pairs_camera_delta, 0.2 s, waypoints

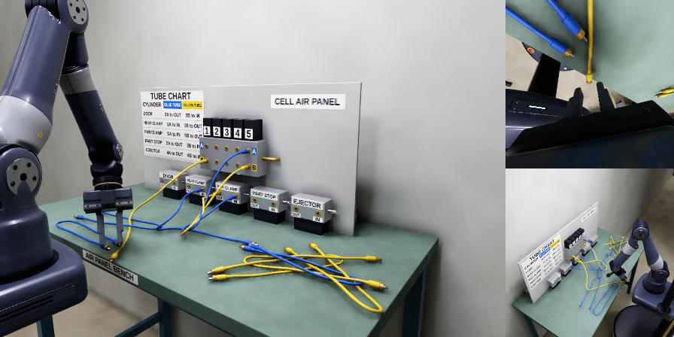R -342 172 890, 16 95 -25, 94 -7 33, 28. Base. Camera 390, -1 -98 -20

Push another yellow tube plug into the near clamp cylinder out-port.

position x=+1 y=+3 z=+0 rotation rx=+0.0 ry=+0.2 rz=+0.0 | base forward=+0 left=+0 turn_left=+0.0
